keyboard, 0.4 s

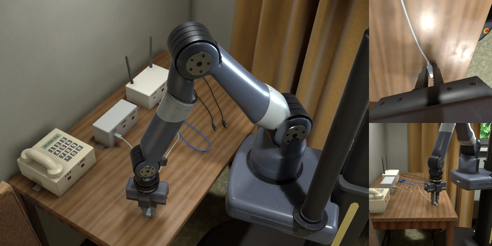R -83 1048 726, 1 100 0, 98 -1 -18, 14. Camera 1842, 1 69 72, 100 -2 0

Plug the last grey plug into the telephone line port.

> a3 r16 w2 e4 x7
